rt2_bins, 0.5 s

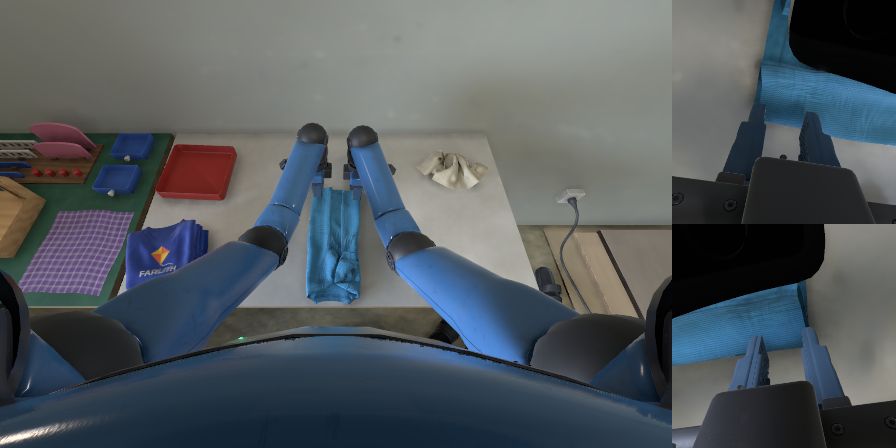R 608 -64 41, 0 0 -100, 100 -6 0, 31. L 617 61 41, 0 0 -100, -100 5 0, 32. Base. Camera 94 0 785, 47 0 -88, 1 -100 0

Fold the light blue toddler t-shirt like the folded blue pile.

0 128 129 109 128 128 128 171 128 128 108 128 128 128 169 128 128 128
